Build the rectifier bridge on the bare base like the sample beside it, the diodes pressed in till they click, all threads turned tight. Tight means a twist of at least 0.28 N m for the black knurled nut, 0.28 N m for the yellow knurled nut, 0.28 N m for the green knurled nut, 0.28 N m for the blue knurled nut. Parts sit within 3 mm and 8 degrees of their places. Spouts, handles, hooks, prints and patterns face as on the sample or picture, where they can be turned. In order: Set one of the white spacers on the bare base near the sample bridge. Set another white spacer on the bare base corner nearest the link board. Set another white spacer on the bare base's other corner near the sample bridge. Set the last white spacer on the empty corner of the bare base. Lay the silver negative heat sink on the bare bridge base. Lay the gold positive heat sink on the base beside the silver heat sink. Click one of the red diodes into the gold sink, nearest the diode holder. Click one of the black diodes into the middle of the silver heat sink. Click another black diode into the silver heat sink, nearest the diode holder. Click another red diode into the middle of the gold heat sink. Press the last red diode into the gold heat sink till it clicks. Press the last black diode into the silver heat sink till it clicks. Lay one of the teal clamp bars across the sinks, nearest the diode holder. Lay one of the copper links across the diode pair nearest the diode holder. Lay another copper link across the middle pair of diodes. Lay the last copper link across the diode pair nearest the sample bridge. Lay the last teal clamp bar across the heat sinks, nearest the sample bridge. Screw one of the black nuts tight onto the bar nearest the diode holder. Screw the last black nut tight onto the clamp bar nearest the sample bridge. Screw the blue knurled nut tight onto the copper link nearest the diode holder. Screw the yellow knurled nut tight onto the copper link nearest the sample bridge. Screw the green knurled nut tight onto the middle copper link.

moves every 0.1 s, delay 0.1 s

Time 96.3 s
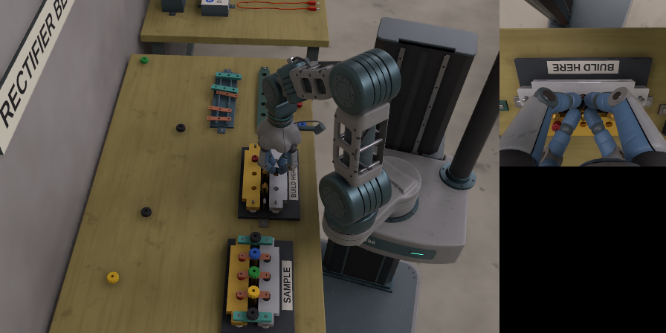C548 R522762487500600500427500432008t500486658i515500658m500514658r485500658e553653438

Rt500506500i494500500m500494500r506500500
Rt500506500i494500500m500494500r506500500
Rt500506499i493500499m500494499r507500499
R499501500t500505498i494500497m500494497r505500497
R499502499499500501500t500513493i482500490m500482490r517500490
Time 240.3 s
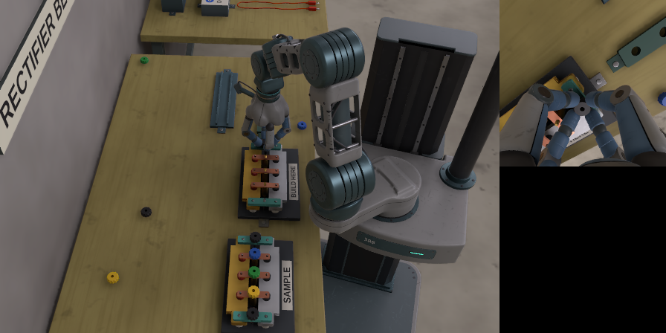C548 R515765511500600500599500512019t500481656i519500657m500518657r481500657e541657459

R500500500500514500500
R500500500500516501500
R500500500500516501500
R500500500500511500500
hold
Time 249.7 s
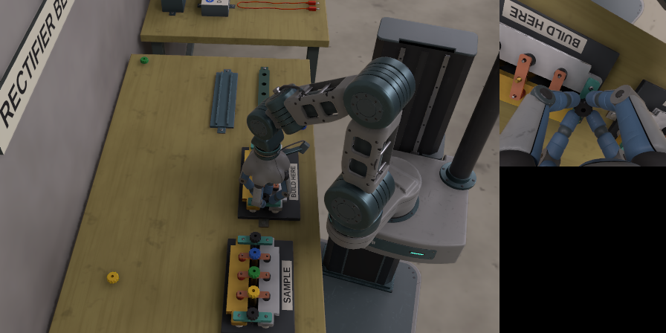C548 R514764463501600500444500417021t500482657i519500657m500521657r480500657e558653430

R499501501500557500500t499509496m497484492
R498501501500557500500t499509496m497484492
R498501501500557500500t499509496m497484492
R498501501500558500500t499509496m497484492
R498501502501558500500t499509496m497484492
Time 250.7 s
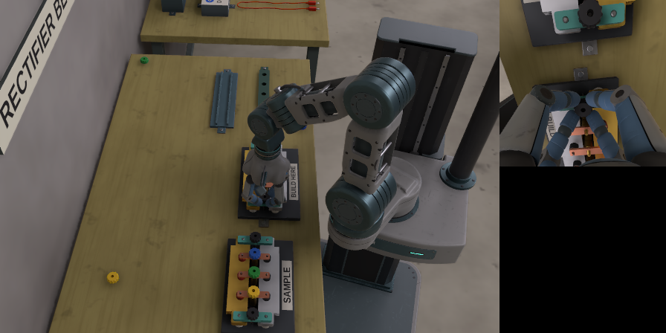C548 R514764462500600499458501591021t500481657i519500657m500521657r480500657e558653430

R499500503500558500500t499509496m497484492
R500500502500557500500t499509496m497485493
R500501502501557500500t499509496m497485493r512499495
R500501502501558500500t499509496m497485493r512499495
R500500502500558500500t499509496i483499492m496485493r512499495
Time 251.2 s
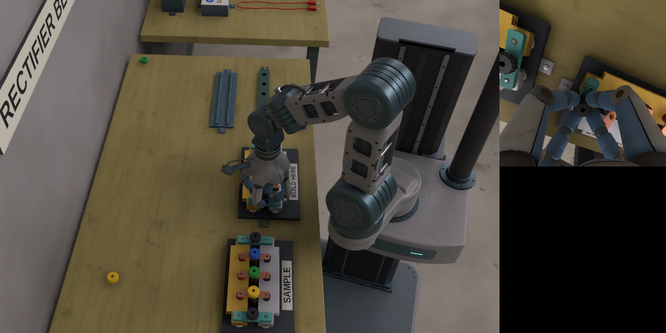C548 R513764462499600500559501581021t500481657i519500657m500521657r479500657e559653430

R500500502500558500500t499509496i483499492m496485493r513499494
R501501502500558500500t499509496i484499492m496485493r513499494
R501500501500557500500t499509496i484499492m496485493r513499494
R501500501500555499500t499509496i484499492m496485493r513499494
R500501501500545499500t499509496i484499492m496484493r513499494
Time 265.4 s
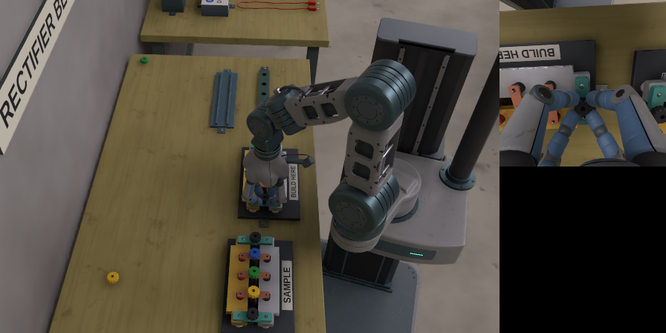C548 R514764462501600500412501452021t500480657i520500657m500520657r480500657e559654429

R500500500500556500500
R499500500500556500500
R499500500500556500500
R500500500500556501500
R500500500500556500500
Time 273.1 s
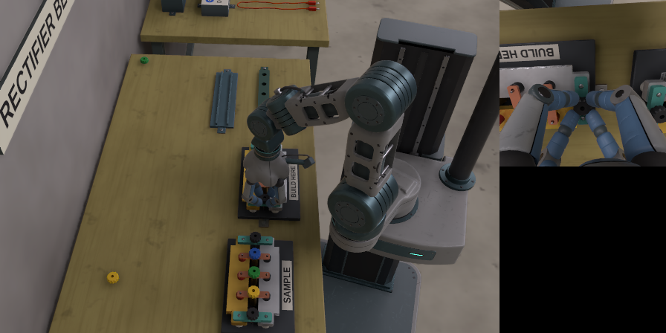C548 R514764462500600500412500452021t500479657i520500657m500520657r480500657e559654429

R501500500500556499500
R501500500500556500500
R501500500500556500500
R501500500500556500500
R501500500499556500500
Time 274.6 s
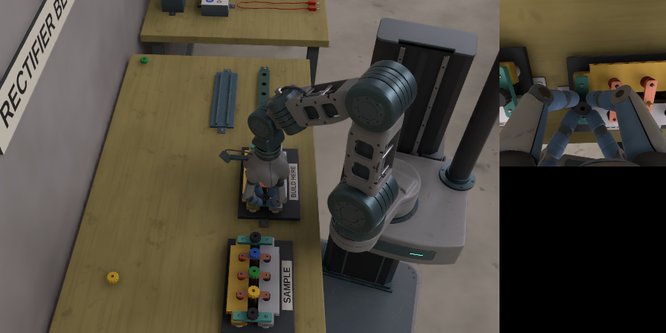C548 R514764462500600500588500548021t500480657i520500658m500520657r480500657e559654429

R500500500500556500500
R500500500500554500500
R500500500500544500500
R500500500500532500500
R500500500500518500500
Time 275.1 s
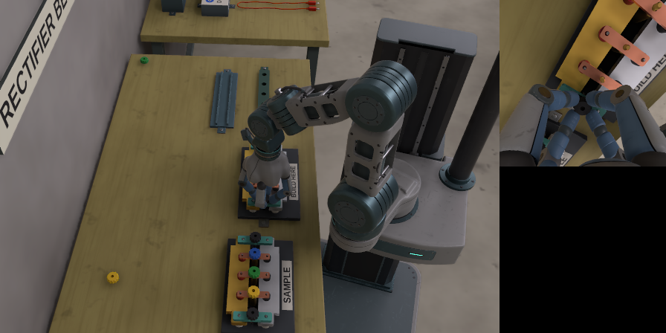C548 R514764462500600500594500466021t500480657i520500658m500520657r480500657e559654429

hold
hold
Rt500506497i488500494m500490495r512500494
R500499500500500500500t500502499i496500498m500496498r504500498
R500497500500494500500t500499500i501500500m500501500r499500500
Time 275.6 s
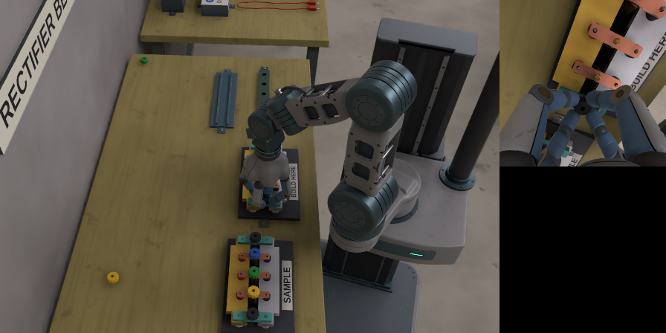C548 R514764462500600500593500462022t500479657i520500658m500520657r480500657e559654429

R500495500500484500500t500497500i503500500m500503500r497500500
R500495500500469500500t500496500i504500500m500504500r496500500
R500496500500456500500
R500498500500447500500i504500500m500503500r497500500
R500500500500443500500r498500500
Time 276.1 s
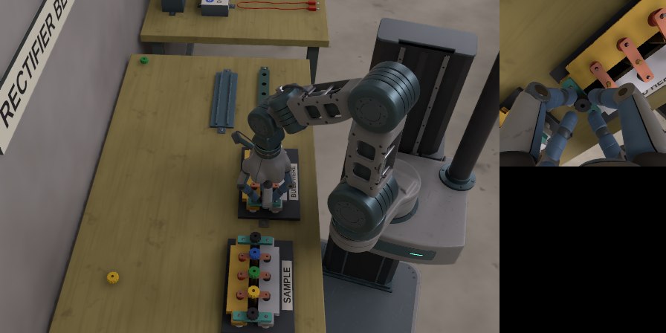C548 R514762462500600500597500526031t500475657i525500658m500524657r475500658e560654428

R500501500500445500500t500499501
R500502500500449501500m500501501r499500500
R500503500500461500500
R500504500500475500500
R499502500499488500500
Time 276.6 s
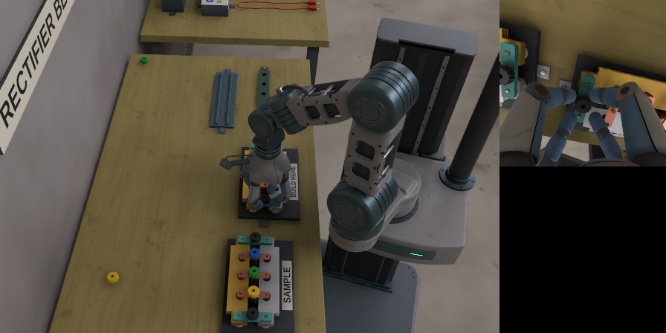C548 R514764462500600500549500587033t500474658i527500658m500526658r474500658e560654429

hold
R500500500500500500500
hold
Rt500506500i494500500m500494500r505500500
R501501500
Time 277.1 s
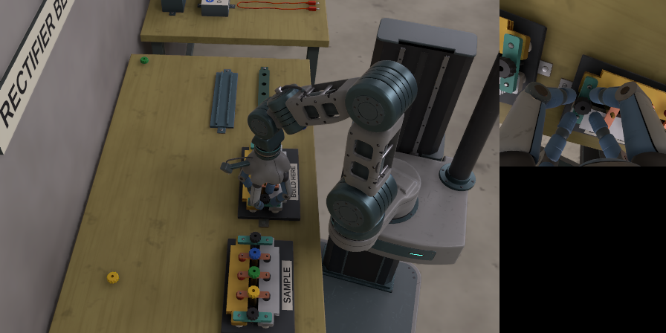C548 R514764462500600499546501589031t500475658i526500658m500525658r475500658e559654429

R501502500t500506500i494500500m500494500r505500500
Rt500504500i494500500m500494500r505500500
R500501500t500501499i499500499m500499499r505500500
Rt500508496i489500495m500489495r510500496
R500502500500501500500t500520489i472500483m500471483r527500484
R500501500500506500500t500529481i458500469m500458469r540500469
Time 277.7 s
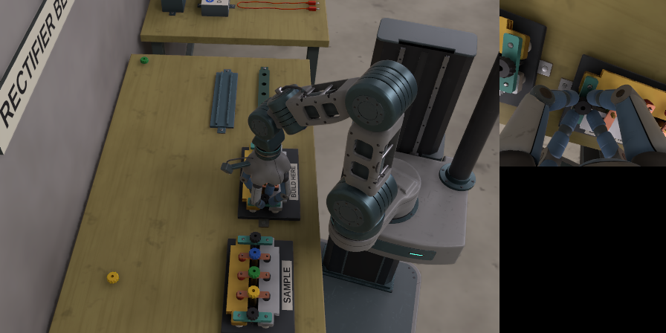C548 R514764462500600499546501589022t500480658i521500658m500520658r480500658e559654429

R500501500500513500500t500531479i456500465m500455464r542500465
R500501500500525500500t500530480m500456465r542500467
R500501500500533500500
R500501500500529500500i457500466r541500467
R500501500500520500500
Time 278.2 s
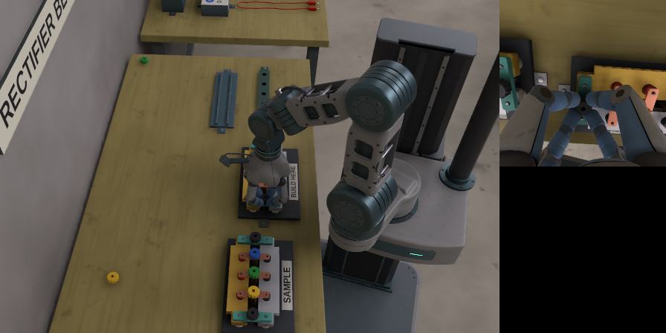C548 R514765462500600500575501566019t500482656i520500657m500519657r482500657e559654429

R500501500500511500500
hold
hold
R500501500500506500500
R500501500500511500500
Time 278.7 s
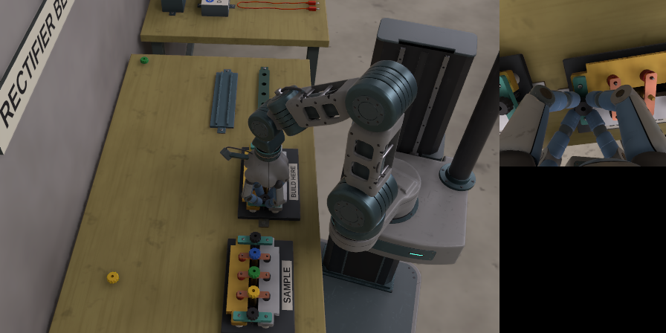C548 R514765462500600500583500556019t500482656i520500657m500519657r482500657e559654429

R500501500499513500500
R500501501499512500500
R501501500500508500500
hold
hold
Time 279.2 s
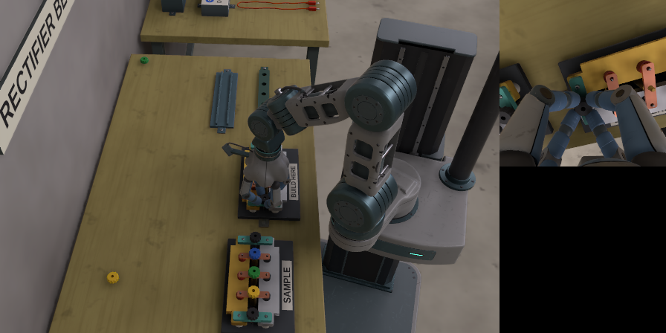C548 R514765462499600500590500543019t500482656i520500657m500519657r482500657e559654429

R500500500t500523487i465500477m501465476r533500477
R500499500t500508497i487500494m500487494r512500494
R501495500t500499500i501500500m500501500r499500500
R501491501t500497500i503500500m500503500r497500500
R503485506500496500500t500496499i504500499m500504499r495500499
R505482513500489500500t500485499i514500499m500515499r484500499
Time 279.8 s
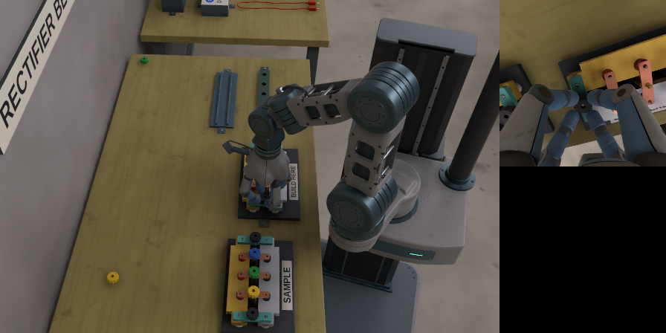C548 R514761463499600500590500545025t500478657i523500657m500522657r479500657e561654427

R508488524500478500500t500486500i513500500m500514500r486500500
R511494533500469500500t500490501
R514498539500465500500m500504500r496500501e490501514
R516499542500463499500
R517500542500462499500
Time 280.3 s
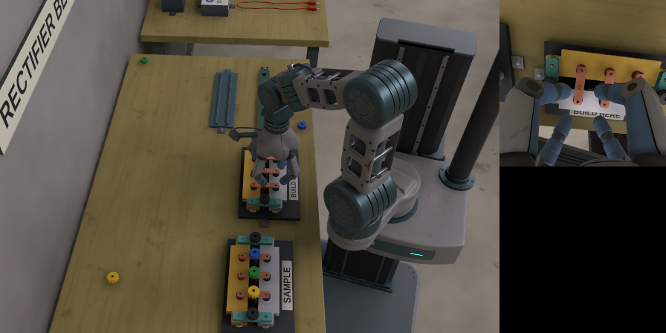C548 R521757481499600499553501585053t500464657i535500657m500536657r465500657e558654432

R515501544501462500500
R515501544501462500500
R517500543501463500500
R516500543500463500500
R515501543500462500500
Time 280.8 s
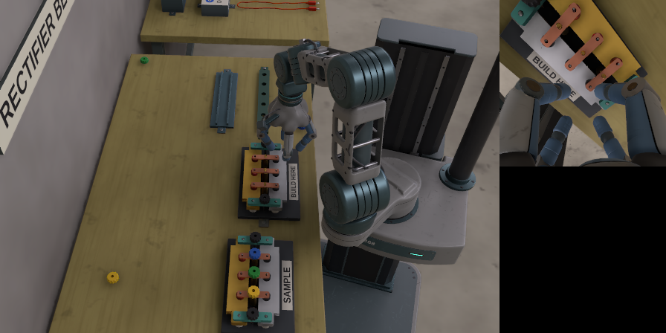C548 R529757504500600499486501599053t500464657i536500657m500536657r464500658e551656447

R516504543501462500500
R516508542501463500500
R516516543501463500500
R516523543501462500500
R515523540501463500500
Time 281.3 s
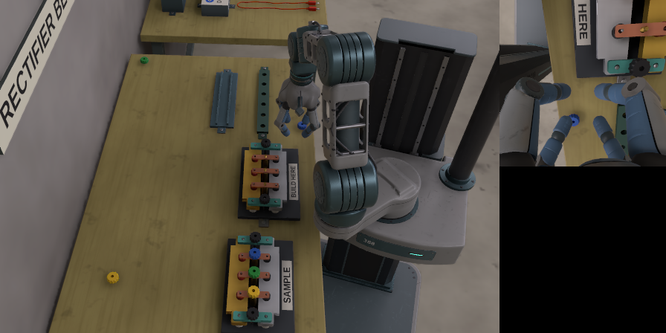C548 R538764528500600498425501566053t500464657i536500657m500536657r464500658e548662467

R513520536501465500500
R509514526501473500500
R506509517501483500500
R503505507501492499500
R500502502
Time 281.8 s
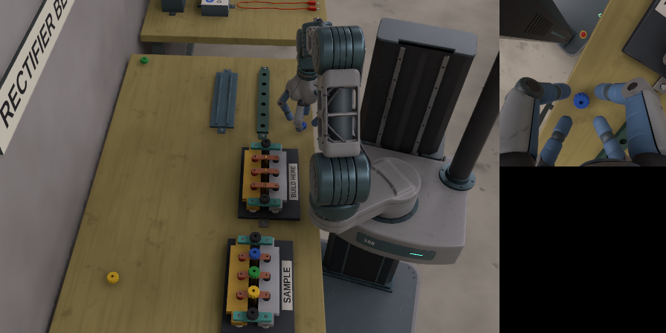C548 R543771540500600499404501529053t500464657i536500657m500536657r464500658e548668480

R499500500501500500500
hold
hold
R500506500t500505500i495500500m500496500r505500500
R500513500
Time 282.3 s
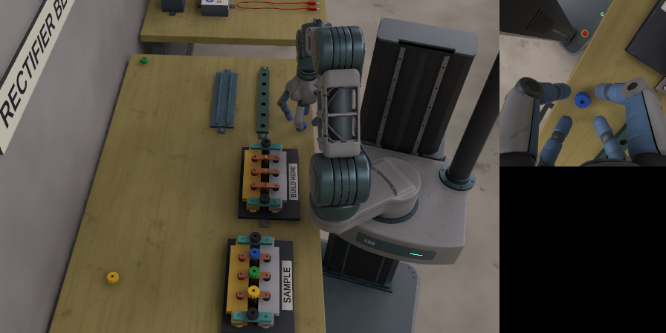C548 R542772540500600500404500529051t500465658i535500657m500535657r465500658e548668480

R501512500t500505500m500496500r505500500
R501508500t500505500i495500500m500496500r505500500
R500504500t500505500i495500500m500496500r505500500
Rt500505500m500496500r505500500
Rt500505500i495500500m500496500r505500500
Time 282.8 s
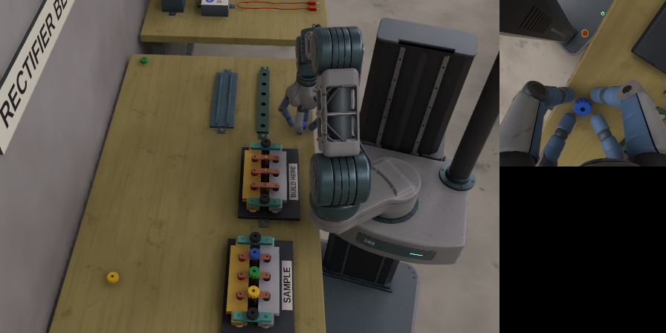C548 R543776540500600500404500529036t500474658i527500657m500529657r473500658e547669482

Rt500505500i495500500m500496500r505500500
Rt500505500m500496500r505500500
Rt500505500i495500500m500496500r505500500
Rt500505500i495500500m500496500r505500500
Rt500505500i495500500m500496500r503500500
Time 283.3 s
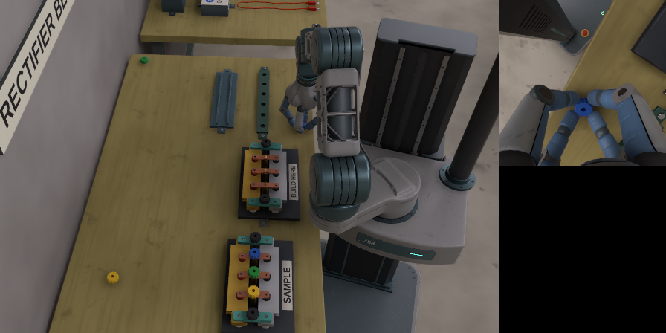C548 R543776540500600500404500529024t500481658i522500658m500524657r479500658e547669482

Rt500501499i499500499m500499500r502500499
R500499500t500505497i493500496m500494497r508500496
R500496500t500508495i487500493m500488494r514500493
R500491499501499501500t500511494i484500492m500485492r517500491
R497484495501495501500t500510495m500486493r516500492
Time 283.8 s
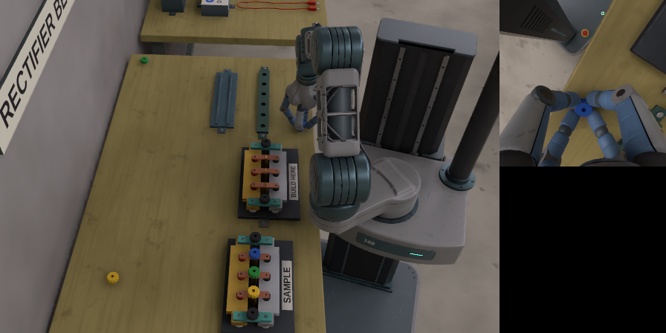C548 R542774540500600500404500529021t500482657i520500657m500522657r480500657e548668481

R493478489500489500500
R487473480499479499500
R482470472499471500500t500509496
R478472467500468500500
R477477465500467500500
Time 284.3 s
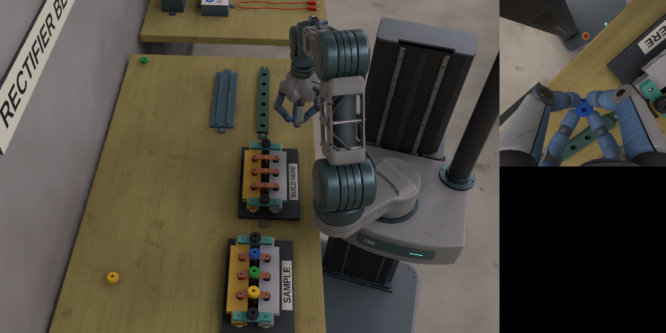C548 R535760529500600500401500488021t500482657i520500657m500522657r481500657e548662465

R476486465500466500500
R476493464499466500500
R476498464499466500500
R476501465500467500500
R478504467500467500500
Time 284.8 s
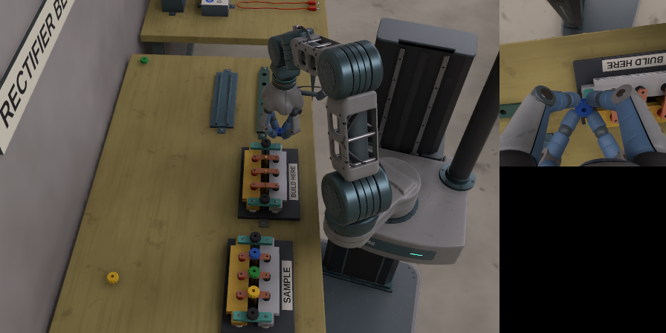C548 R522756509500600500428500431021t500482657i520500657m500522657r481500657e550659451

R480505470500469500500
R485507477499476500500
R490507486499485500500
R495504494500493500500
R499501498
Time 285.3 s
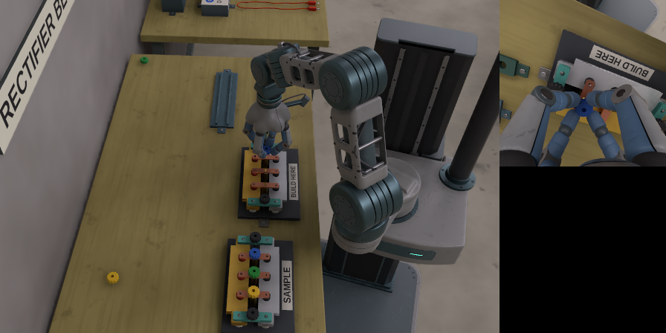C548 R515759499500600500459500409021t500482657i520500657m500522657r481500657e550659446

hold
hold
R500502501
R501504502
R501505502
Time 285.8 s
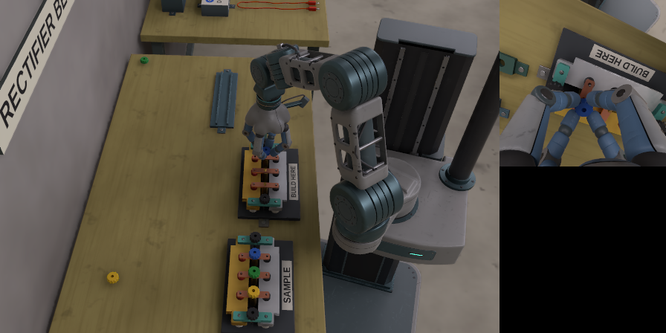C548 R515760499500600500459500409021t500482657i520500657m500522657r481500657e550659447

R500504501
R500503500
R500503499
R500504500e502504501
R500504500
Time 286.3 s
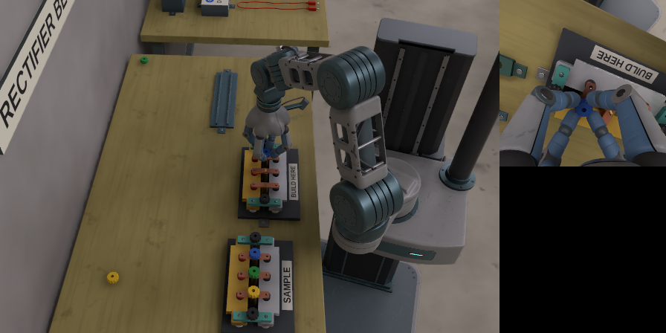C548 R515762499500600500459500409021t500482657i520500657m500522657r481500657e550660448

hold
hold
R501501500500511500500
R501501500500524500500
R501501500500539500500
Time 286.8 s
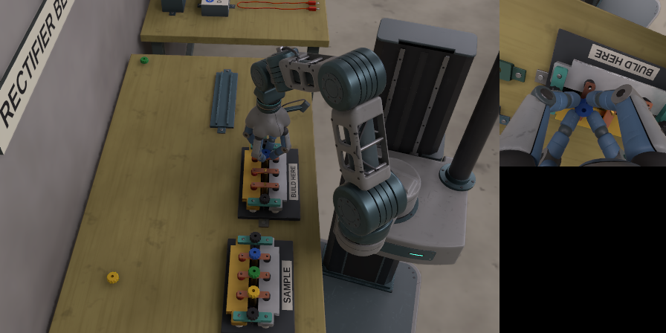C548 R515763499500600500444500417021t500482657i520500657m500522657r481500657e550660448

R500501500500551500500
R500501500500556500500
R500501501500557500500
R500501501500557500500
R500501501500557501500
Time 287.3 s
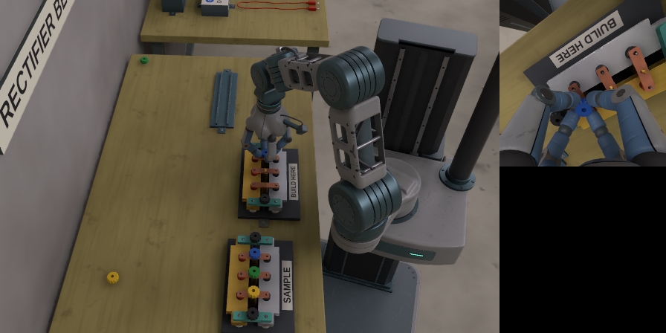C548 R515763499500600500400500502021t500482657i520500657m500522657r481500657e549659448

R499501501500557501500
R499501502500558500500
R499501502500558500500
R500501502500557501500
R500501503500557501500
